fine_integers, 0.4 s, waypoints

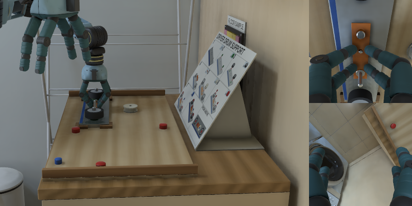R 570 -20 305, 0 0 -100, 0 100 0, 112, tips 19 -66 131, 19 66 131, -19 66 131, -19 -66 131. L 266 489 39, 0 0 -100, 82 58 0, 11, tips 19 14 128, 19 -13 129, -19 -13 129, -19 14 129. Base. Camera 1146 -657 473, -47 83 -29, 87 50 1
56959,-1967,30457,-16,-31398,30,11170,1857,-6587,13115,1857,6572,13120,-1857,6573,13120,-1857,-6572,13121,26597,48916,3865,-14444,-27867,0,1095,1860,1384,12817,1857,-1331,12902,-1857,-1341,12902,-1857,1358,12880,0,0,0

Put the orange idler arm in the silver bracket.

56956,-1987,30469,-15,-31385,11,11170,1857,-6583,13117,1857,6567,13122,-1857,6567,13122,-1857,-6567,13123,26658,48864,4617,-14447,-27871,-3,4745,1860,3107,13126,1857,-3220,13091,-1857,-3201,13069,-1857,3224,13081,-2,-2,3
